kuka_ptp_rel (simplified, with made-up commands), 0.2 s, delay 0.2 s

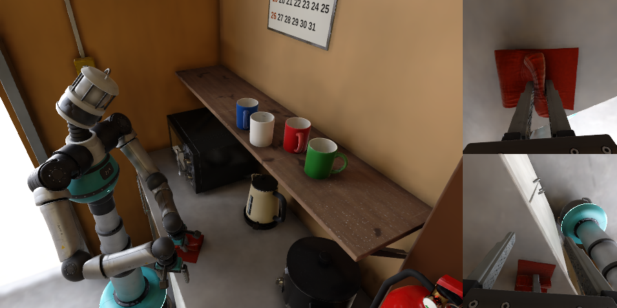R joints 34 33 -32 90 54 -100 -72, 420 -180 76, -2 16 -99, -98 -20 -1, 80. L joints 36 -5 -52 74 13 -112 -122, 382 -5 29, 2 29 -96, 16 -94 -29, 18. Torso joints 411. Camera 790 -709 1055, -23 79 -57, 96 29 0

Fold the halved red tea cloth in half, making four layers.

L: PTP_REL {A1 -0.29, A2 0.62, A3 0.40, A4 1.39, A5 0.58, A6 0.20, A7 -0.49}
L: GRIP(48.2)
